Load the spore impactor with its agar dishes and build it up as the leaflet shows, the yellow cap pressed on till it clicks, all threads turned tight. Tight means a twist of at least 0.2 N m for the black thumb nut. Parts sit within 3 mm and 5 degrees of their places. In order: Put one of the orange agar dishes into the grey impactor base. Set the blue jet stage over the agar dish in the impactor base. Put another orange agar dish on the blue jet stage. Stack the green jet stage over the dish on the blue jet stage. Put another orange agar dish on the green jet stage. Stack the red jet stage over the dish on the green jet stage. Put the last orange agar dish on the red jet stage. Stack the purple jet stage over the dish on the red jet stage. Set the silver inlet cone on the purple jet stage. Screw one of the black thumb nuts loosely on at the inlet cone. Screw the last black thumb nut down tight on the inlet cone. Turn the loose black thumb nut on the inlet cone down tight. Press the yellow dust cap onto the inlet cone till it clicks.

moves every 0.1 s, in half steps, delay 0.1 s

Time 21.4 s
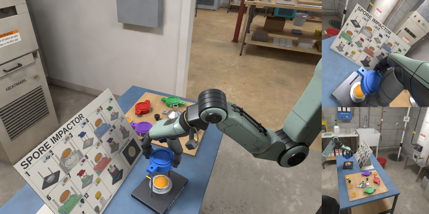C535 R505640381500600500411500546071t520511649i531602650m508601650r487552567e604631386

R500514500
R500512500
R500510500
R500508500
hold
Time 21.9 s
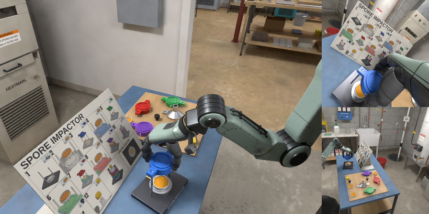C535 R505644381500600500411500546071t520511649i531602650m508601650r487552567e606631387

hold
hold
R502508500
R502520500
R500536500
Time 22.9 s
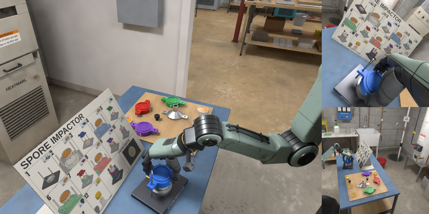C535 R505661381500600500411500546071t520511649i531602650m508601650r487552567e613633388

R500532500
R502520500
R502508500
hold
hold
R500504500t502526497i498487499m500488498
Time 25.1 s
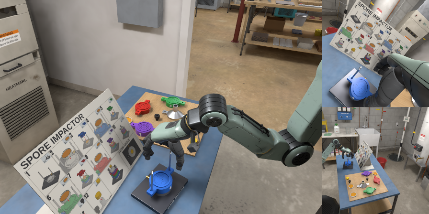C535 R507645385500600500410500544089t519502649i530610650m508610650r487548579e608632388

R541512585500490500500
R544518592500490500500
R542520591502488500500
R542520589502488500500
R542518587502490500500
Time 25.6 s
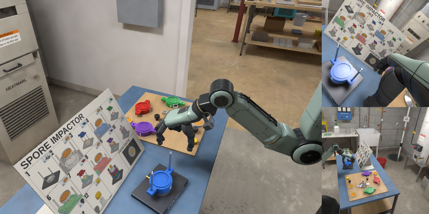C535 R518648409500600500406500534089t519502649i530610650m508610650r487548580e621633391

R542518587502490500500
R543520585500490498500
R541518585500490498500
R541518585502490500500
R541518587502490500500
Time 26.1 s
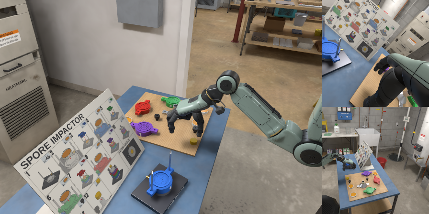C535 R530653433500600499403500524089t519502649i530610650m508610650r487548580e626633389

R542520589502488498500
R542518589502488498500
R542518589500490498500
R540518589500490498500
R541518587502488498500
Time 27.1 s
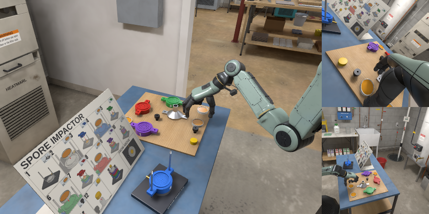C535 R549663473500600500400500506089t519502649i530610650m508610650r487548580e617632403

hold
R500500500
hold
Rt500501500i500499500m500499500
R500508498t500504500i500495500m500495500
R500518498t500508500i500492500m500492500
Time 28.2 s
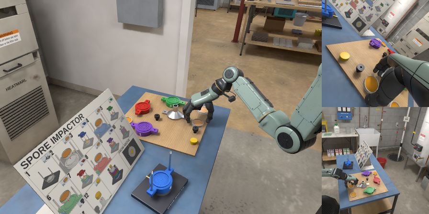C535 R549671473500600500400500506072t520511649i530602650m508602650r487548580e618632401

Rt500501500i500499500m500499500r500501500
Rt500505500i500496500m500497500
Rt500496500i500501500m500501500r500499501
Rt500499500i500499500m500499500r500499500
Rt500503500i500496500m500496500
Rt500508500i500492500m500493500
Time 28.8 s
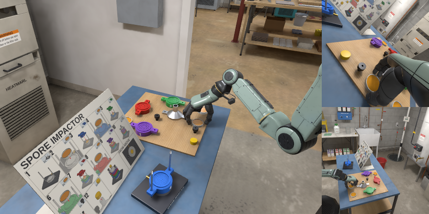C535 R549673473500600500400500506063t519515649i530597650m508597649r487548580e619632401

Rt500510500i500490500m500490500
Rt500504500i500495500m500496500
Rt500498500i500501500
Rt500503500i500499500
Rt501508499i500496499m500498499r500501497
Rt501511498i500494499m500496499r500500496
hold
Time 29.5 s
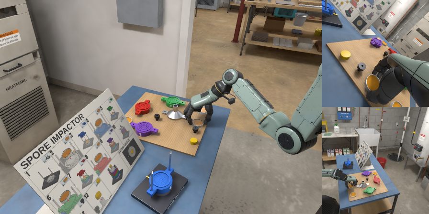C535 R549673473500600501400500506050t519521649i531590650m508590650r487548579e619632401

Rt501510498i499494499m500495499r500500497
R500490500t501510499r500500497
R500476498r500500497
R493458487r500501497
R485442470498502500500r500501497
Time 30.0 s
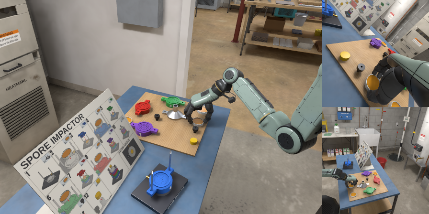C535 R549671473500600501400500507048t520522648i531590650m508590649r487548573e619632401

R476440447498504500500
R466448428500504500500r500501497
R459454417500504500500
R458454413500506500500
R459454413498506500500r500502498
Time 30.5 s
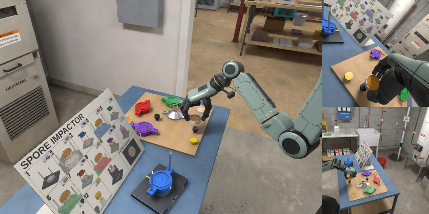C535 R542656457500600501400500510048t520522648i531590650m508589649r487550569e620633396

R459456413498504502500
R457456415498504502500
R457456415498504500500
R458458413498504500500
R458462411500506502500
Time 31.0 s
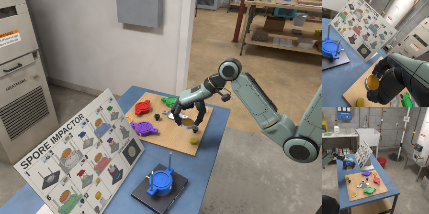C535 R530644433501600501401500515048t520522648i531590650m508589649r487552567e620633393

R458464411500506502500
R458466411498504500500
R456470408498504500500
R454474408498504502500
R454478406498504502500
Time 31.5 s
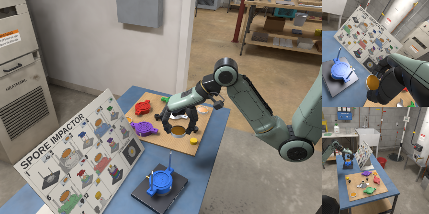C535 R518634408500600501402500520048t520522648i531590650m508589649r487552567e612632393

R456486407498506500500
R459508417
R464534429500504502500
R477562451
R489584475
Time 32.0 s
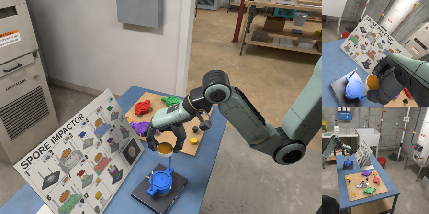C535 R506634385500600501403500525048t520522648i531590650m508589649r487552567e603631388

R497592492498500500500
R500590500
R502570502
R502546502
R502522504
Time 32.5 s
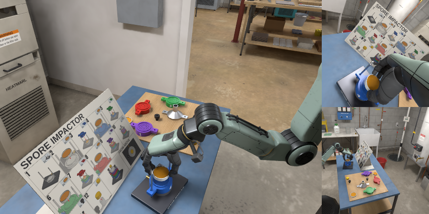C535 R505655381501600501403501525048t520522648i531590650m508589649r487552567e613633389

hold
hold
R500500500
hold
R500502500
R502502500
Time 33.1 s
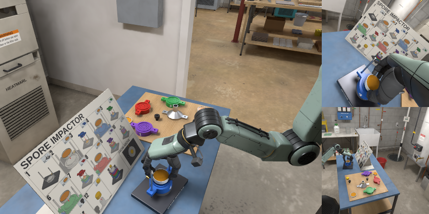C535 R505659381500600500403500525048t520522648i531590650m508589649r487552567e615633389

R502504500
R500504500
R500506500
R500506500
R500506500
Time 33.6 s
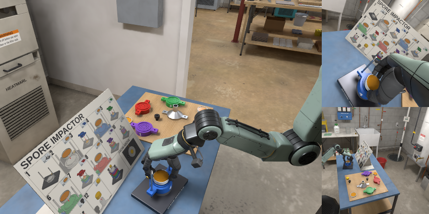C535 R505661381500600500403500525048t520522648i531590650m508589649r487552567e615633389

R500506500
hold
hold
Rt500506500i500496500m500497500
R500500500t500501500i500499500m500499500
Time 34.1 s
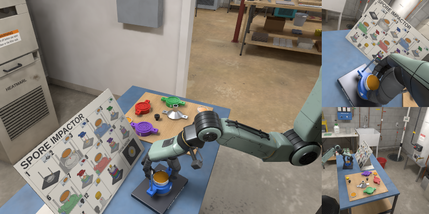C535 R505662381500600500403500525048t520522649i531590650m508589649r487552567e615633389

Rt500499500i500501500m500501500
R500502500
Ri500502500m500502500
R500500500t500499500m500502500
Rt500496500i500504500m500505500
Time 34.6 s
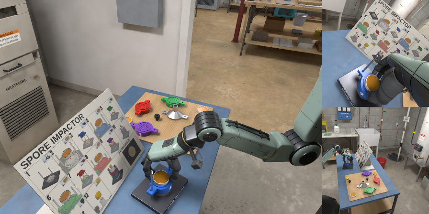C535 R505662381500600500403500525052t519520649i531591650m508590649r487552567e616633389

Rt500492500i500507500m500510501r500498505
R500492502t500490500i500510500m500515501r500498506
R500482502t500489500i500511500m500513500r500499506
R500474500t500489500i500512500m500510500r500499507
R502468502t500491500i500509500m500506500r500499506
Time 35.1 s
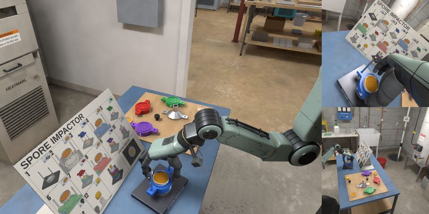C535 R505659381500600500403500525078t519508649i531603650m508606650r487550573e615633389

R505454511500502500500r500498505
R511440523500506500500
R522448551500510500500
R532466576500514500500
R536482593500516500500
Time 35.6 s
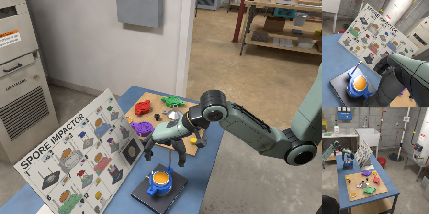C535 R508647389500600500405500531091t519501649i531610650m508611650r487548579e613633389

R535490601500518500500
R533496602502520498500
R527498604502520498500
R522502605502518498500
R520504605502518500500
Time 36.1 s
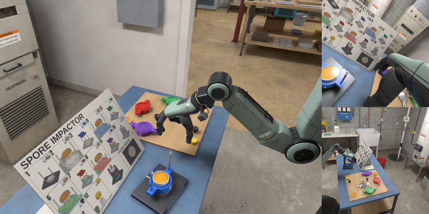C535 R517644417500600500412500547091t519501649i531610650m508611650r487548579e617633392

R516506604502520500500
R512508606502520500500
R508510606502518500500
R506514607502518498500
R504514607502520498500
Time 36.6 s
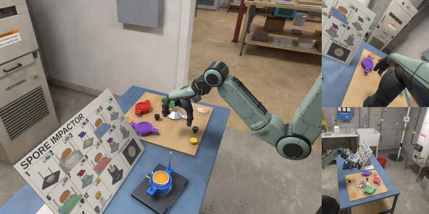C535 R521647446500600499421500561091t519501649i531610650m508611650r487548579e614633395

R502516607502520500500
R498516606502520500500
R496518606502518500500
R498518606502518500500
R498518606502520500500
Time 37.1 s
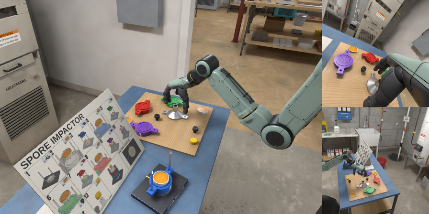C535 R522651475500600499433501574091t519501649i531611650m508611650r487548579e606630405

R496518606502520500500
R496518604502518500500
R496518606504518500500
R497520602504518500500
R499526584502516500500
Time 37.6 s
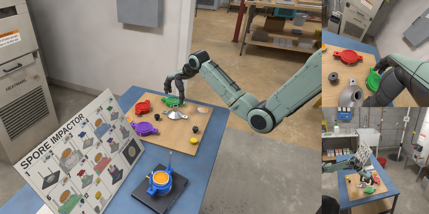C535 R521656504500600499447501585091t519501649i531611650m508611650r487548579e597625419

R497534562502512500500
R496534534
R499530510
R498518500
hold
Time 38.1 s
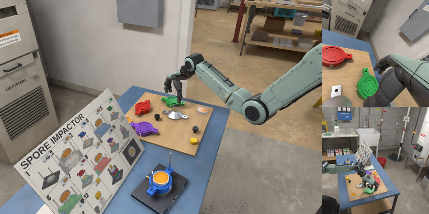C535 R521664516500600500453501588091t519501649i531611650m508611650r487548579e594622427

hold
hold
R500508500
R500518498
R502528498
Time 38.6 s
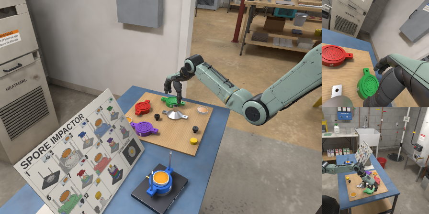C535 R521665516500600500453500588091t519501649i531611650m508611650r487548579e594622426

R502534500
R500530500
R500520500
R500508500
hold
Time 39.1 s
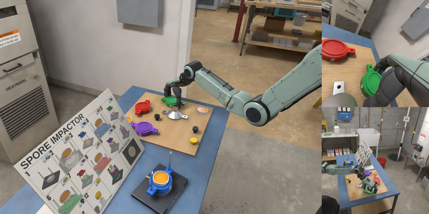C535 R521672515500600500453500588091t519501649i531611650m508611650r487548579e595622425

hold
R500500500t500501500i500499500m500498500
Rt500505500i500495500m500495500
Rt500508500i500492500m500491500
Rt500510500i500490500m500490500
Rt500511500i500490500m500490500
Rt500498500i499500500m500495500
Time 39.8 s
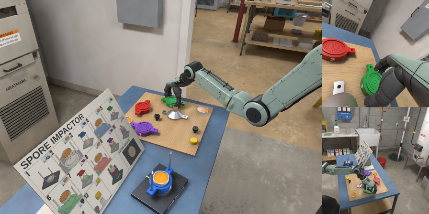C535 R521673515500600500453500588076t519508649i531603650m508603650r487548579e595622425

Rt501510500i499496500m500496499r500500499
Rt501523498i499490499m500491498r500500497
R500498500t502535496i499485499m500486497r500500496
R500486500i499485499
R500470498t502534495i499482498m500483497r500500497
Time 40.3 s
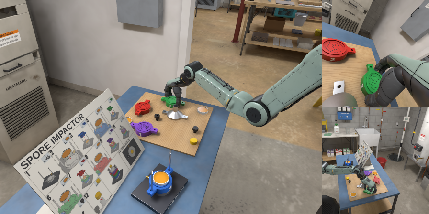C535 R521672515500600500453500588071t519510649i531601650m508600650r487548576e595622425

R497444488500498500500r500500497
R497422472500492500500r500500497
R494422447500486500500r500501497
R490434424500480500500r500501497
R488452408498474500500
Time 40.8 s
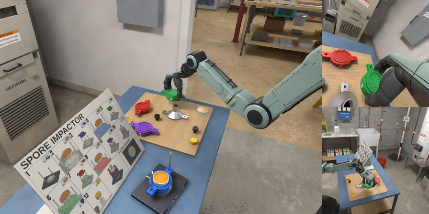C535 R520656507500600501447499585071t519510649i531601650m508600650r487549572e595623423

R489464400498470500500r500501497
R488470394498470500500
R488470394498470500500
R488470396498470500500r500502499
R486472396498470500500
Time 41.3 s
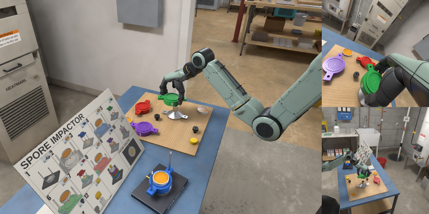C535 R517646479499600501426499567071t519510649i531601650m508600650r487550568e600628412

R488474396498470498500
R488474394498470500500
R488476394498470500500
R486476392498468500500
R486478392496470500500
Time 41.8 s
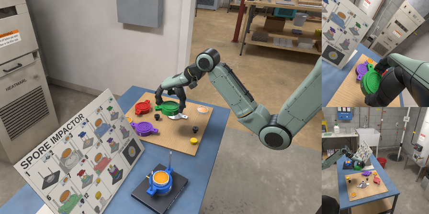C535 R513639451500600502410499544071t519510649i531601650m508600650r487552568e603630404

R488480394496470500500
R488482394498468500500
R486484392498468500500
R486486390498470500500
R488488392498470500500
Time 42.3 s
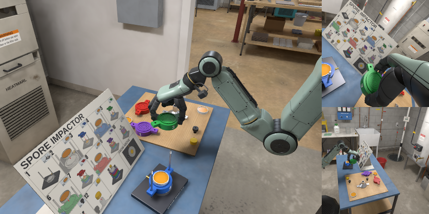C535 R510634422500600501401499517071t519510649i531601650m508600650r487552568e603631399

R488492392498468500500
R486494392498468500500
R486494392498470500500
R488498396498472500500
R492510415498476500500
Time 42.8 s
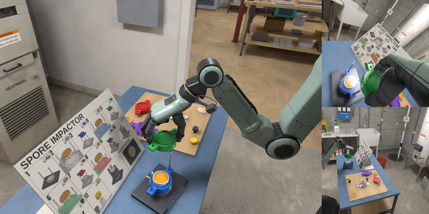C535 R506632393500600501401500489071t519510649i531601650m508600650r487552568e601631394

R493522439498482500500
R496528465498490500500
R499528488498496500500
R500518498
hold
